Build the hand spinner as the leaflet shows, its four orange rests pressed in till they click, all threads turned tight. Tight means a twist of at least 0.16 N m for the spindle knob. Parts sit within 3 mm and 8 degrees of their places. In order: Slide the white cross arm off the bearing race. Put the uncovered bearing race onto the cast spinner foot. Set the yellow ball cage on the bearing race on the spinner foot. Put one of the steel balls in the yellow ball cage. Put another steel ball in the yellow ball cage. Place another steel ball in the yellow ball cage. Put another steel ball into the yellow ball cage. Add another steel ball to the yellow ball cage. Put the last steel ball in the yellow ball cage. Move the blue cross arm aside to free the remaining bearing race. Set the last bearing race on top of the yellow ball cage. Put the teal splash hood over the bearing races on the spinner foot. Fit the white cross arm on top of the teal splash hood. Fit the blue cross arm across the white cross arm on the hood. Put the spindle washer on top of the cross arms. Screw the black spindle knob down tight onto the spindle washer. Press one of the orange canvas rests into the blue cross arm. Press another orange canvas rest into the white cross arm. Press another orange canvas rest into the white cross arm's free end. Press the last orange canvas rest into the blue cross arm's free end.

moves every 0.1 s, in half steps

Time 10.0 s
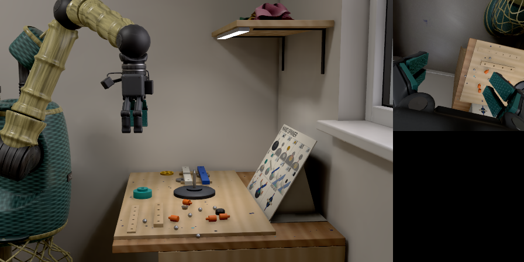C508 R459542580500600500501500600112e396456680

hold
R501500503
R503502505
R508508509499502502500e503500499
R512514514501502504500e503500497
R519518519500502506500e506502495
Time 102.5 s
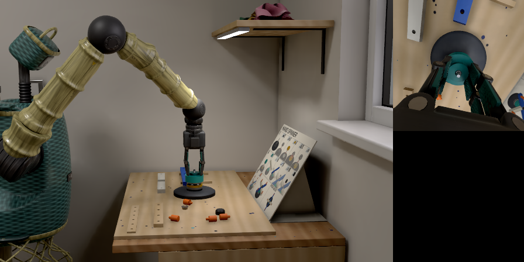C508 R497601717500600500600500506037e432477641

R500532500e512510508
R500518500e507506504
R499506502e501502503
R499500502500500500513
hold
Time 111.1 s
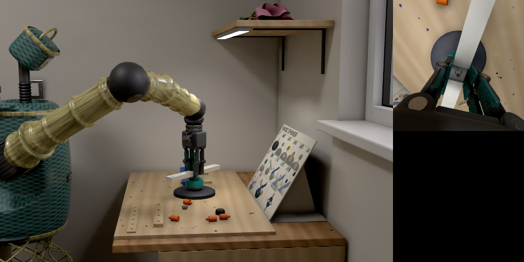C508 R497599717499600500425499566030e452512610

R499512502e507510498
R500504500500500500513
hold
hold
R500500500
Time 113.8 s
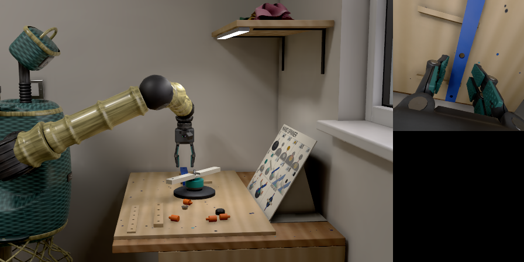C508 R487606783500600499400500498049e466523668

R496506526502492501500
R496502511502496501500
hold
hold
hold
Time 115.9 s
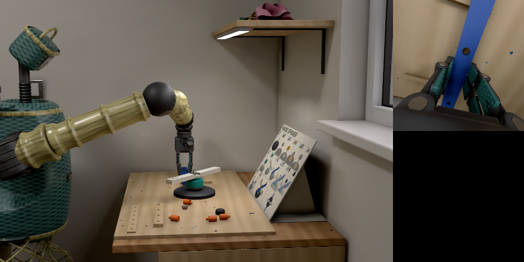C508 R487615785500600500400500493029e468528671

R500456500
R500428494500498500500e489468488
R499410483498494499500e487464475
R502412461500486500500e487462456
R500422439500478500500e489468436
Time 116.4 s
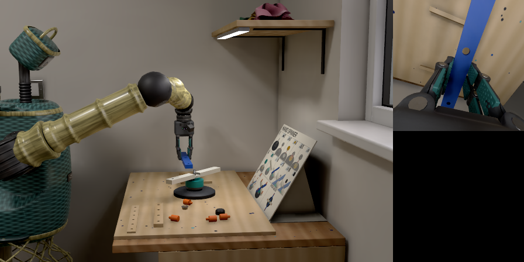C508 R487595780500600500401500486029e465520665

R503446417500470500500e495484415
R503468403497464501500e497498403
R506486393497460501500e497508396
R505492392497460501500e496514394
R503494390497460501500e491514395
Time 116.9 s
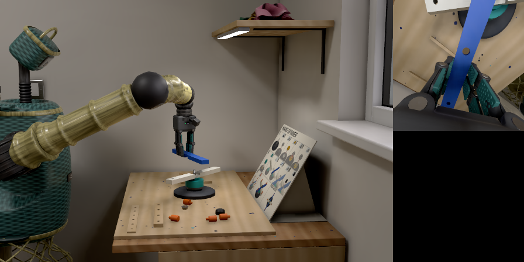C508 R488589756500600501410500457029e464519638

R505496392498460499500e486516397
R504496394500460500500e482518398
R505496399499462502500e479520405
R503504417497470501500e482520423
R502514440497478501500e488520446
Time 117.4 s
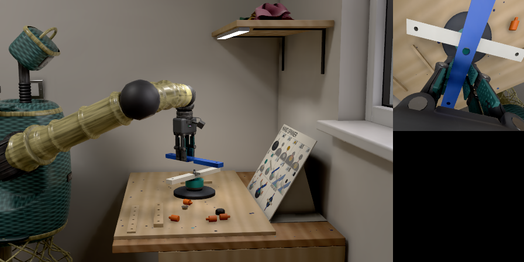C508 R489588727500600501431501427029e459524612

R501520469498488499500e496516472
R502522488498496499500
R501514498
R499506502
hold
hold
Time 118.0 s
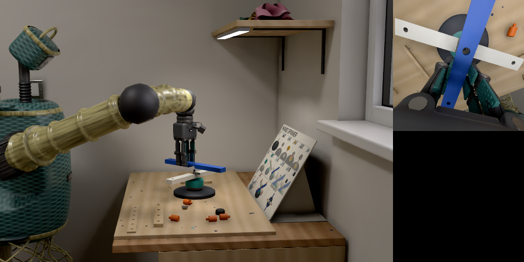C508 R489592724500600500434500425029e459527609

R502512501
R502524501500498500500
R502532501
R500532500
R497528501e507520498
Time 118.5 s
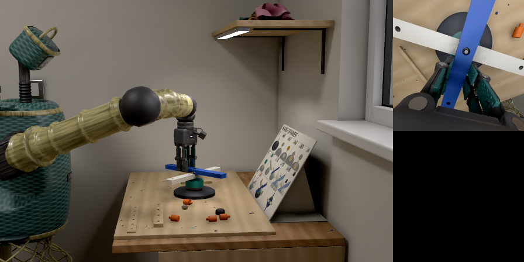C508 R489599724500600500435500424029e460529609

R497522501e505516497
R500512500
hold
hold
hold
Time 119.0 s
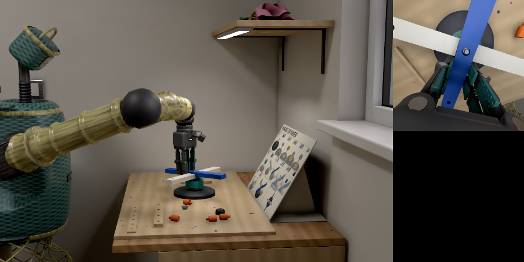C508 R489601724501600499435500424029e460530609

R502504501
hold
R502502501
R501502503
R499500502
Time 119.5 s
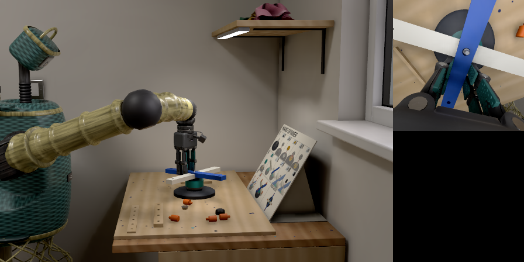C508 R489601724500600500434500424029e460531609

hold
R497498501
R498498499
hold
hold
R501500498
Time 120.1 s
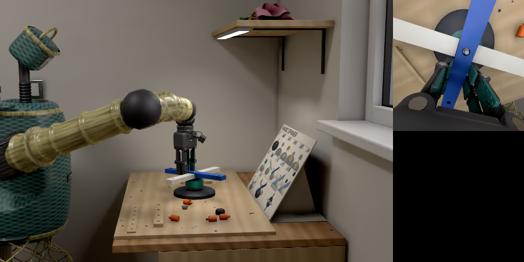C508 R489601724500600500435500424029e460531609

R503500499
R502498501
R501498503
R501500503
R499502502
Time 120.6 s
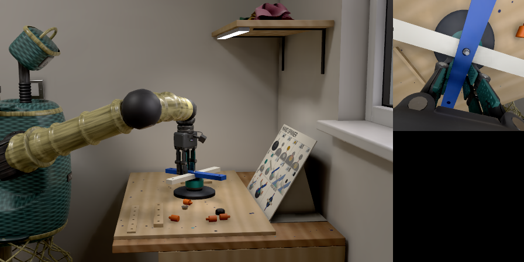C508 R489601724500600500434500424029e460531609

hold
R497502501
hold
R500500500
hold
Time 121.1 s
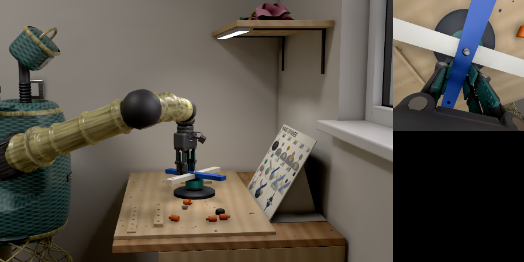C508 R489602724500600500435500424029e460531609

hold
R500500500500500500514
hold
hold
hold
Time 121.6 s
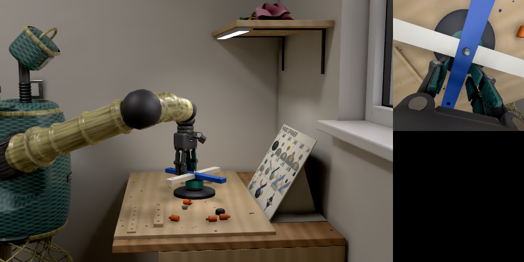C508 R489602724500600500435500424043e460531609

hold
hold
R500482500
R499462497e493486496
R498444487500506500500e485478487
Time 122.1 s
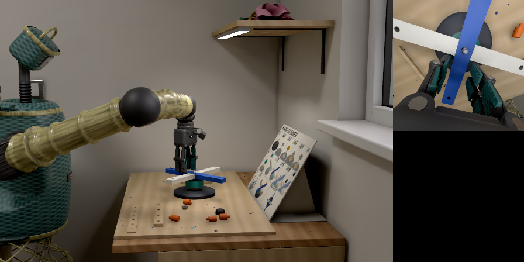C508 R489596724500600500434500425043e460529608

R498440472500512500500e478474476
R500458446500522500500e469482452
R499486422500532500500e463494432
R500508408500538500500e459504422
R501518404500538500497e456510419
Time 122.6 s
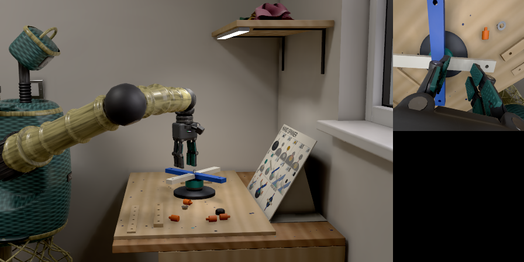C508 R489591705500600500417501444043e451526594

R501520404500538500500e454512425
R501520404499540502500e453514424
R501520404500540500500e451516428
R498522405498538499500e449518429
R499524410497536501500e451520436
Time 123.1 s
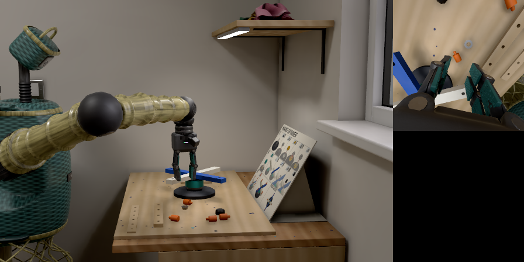C508 R489597679500600500403500478040e438530573

R501532418499534502500e455522444
R501544444500524500500e470522461
R499552468498514499500e488524477
R499542489e502522492
R500528500e504512499
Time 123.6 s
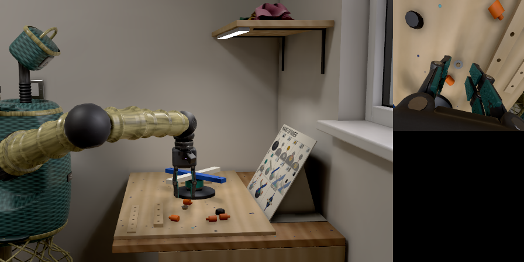C508 R489608668500600500400500493040e431537564

R499512502
hold
hold
R502510501
R502524501
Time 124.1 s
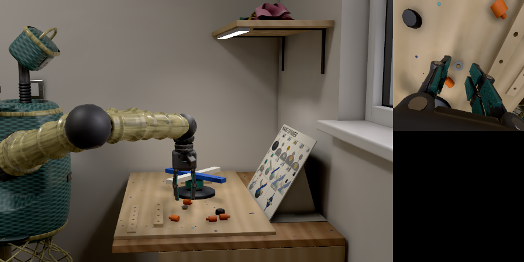C508 R489610668500600500400500493040e431537564

R501534498
R501534498
R500526500
R499516502
R499508502
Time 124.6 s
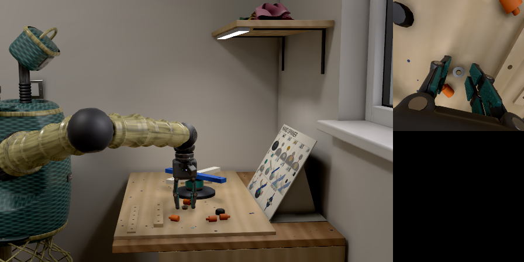C508 R489617668500600500400500493040e433540564

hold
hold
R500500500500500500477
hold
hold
